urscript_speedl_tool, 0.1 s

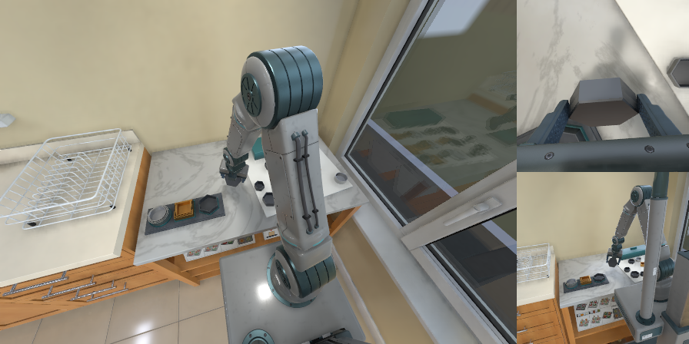R -114 623 478, -17 95 27, 97 21 -12, 82. Base. Head -15 51. Camera 735, 0 77 64, 100 0 0

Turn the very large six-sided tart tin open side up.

speedl(in_tool([0.070, -0.028, 0.043, 0.08, 0.57, -0.42]), a=5)
rq_move(80)
set_base([0.000, 0.000, 0.00])
set_head([0.00, 0.00])
